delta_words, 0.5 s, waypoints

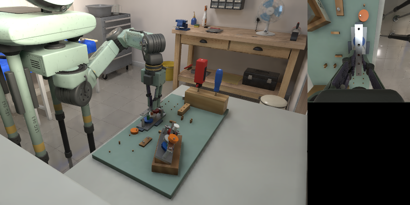R 2 433 803, 0 100 0, -85 0 53, 18. Base. Camera 1384, 0 47 88, 100 -1 0

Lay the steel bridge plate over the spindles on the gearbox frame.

R down 9 close 10 B499500500
